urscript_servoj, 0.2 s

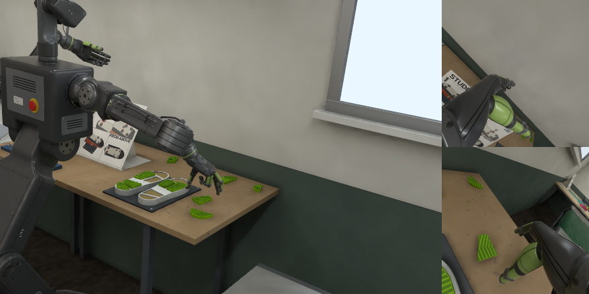R joints -8 80 -18 126 30 -82 110, 353 -441 878, 5 5 -100, 47 -88 -2, 96, tips 16 -10 124, 23 103 125, 7 105 125, -10 40 66, -21 39 60. L joints 43 52 2 114 73 -78 108, 517 269 1263, 43 -89 -16, -78 -45 43, 96, tips 15 12 123, 21 -106 124, 4 -106 125, -13 -107 122, -28 -104 102. Torso joints 458. Base. Camera -969 -1342 1545, 80 51 -30, 56 -82 9
servoj([-0.1350, 1.3990, -0.3087, 2.1959, 0.5302, -1.4356, 1.9253]) # right
rq_move(0) # right
set_thumb([0.016, -0.010, 0.124]) # right
set_index([0.023, 0.103, 0.125]) # right
set_middle([0.007, 0.105, 0.125]) # right
set_ring([-0.010, 0.040, 0.066]) # right
set_little([-0.021, 0.039, 0.060]) # right
servoj([0.7553, 0.9028, 0.0271, 1.9855, 1.2814, -1.3588, 1.8764]) # left
rq_move(0) # left
set_thumb([0.015, 0.012, 0.123]) # left
set_index([0.021, -0.106, 0.124]) # left
set_middle([0.004, -0.106, 0.125]) # left
set_ring([-0.013, -0.107, 0.122]) # left
set_little([-0.028, -0.104, 0.102]) # left
set_torso([0.458])
set_base([0.000, 0.000, 0.0000])

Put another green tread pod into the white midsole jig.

servoj([-0.2018, 1.4114, -0.2892, 2.1837, 0.5721, -1.5706, 2.1279]) # right
set_index([0.023, 0.105, 0.125]) # right
set_ring([-0.010, 0.041, 0.066]) # right
set_base([0.000, 0.000, 0.0001])
